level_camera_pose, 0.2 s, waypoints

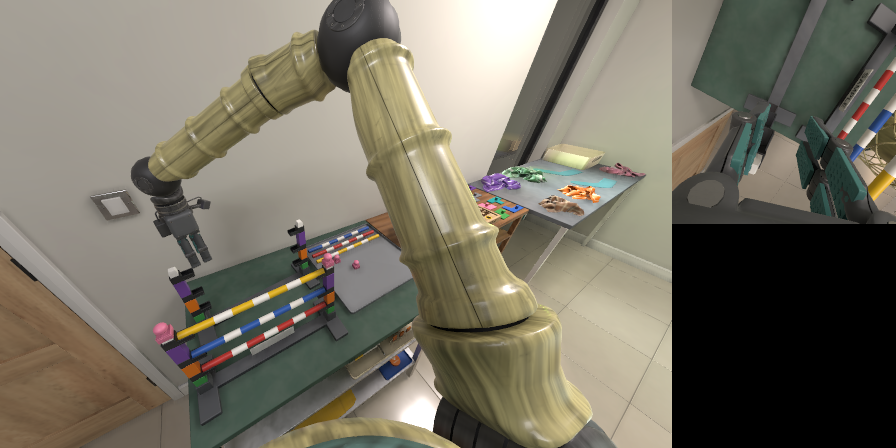R -389 428 466, 1 100 2, 70 0 -72, 42. Base. Camera 745, 0 57 82, 100 0 0
R403607366501600502570500428042 B500500500

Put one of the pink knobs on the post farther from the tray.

R426614376502600503584501446042 B501500500
